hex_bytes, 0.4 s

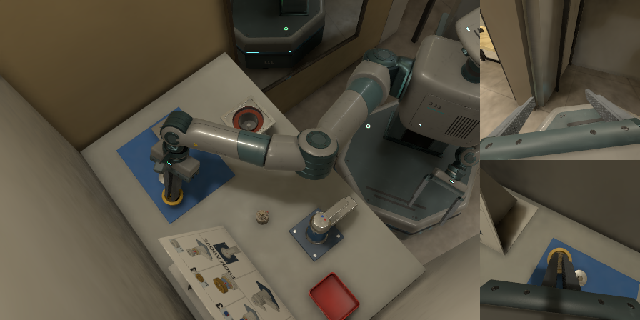R -290 1270 407, -23 91 -36, -84 0 54, 10. L 577 1800 479, -53 50 -69, -85 -23 48, 128. Base. Camera 2150, -7 93 37, 100 7 0

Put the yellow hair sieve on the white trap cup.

76678E4A6800800800F20800800800800800800000800800800
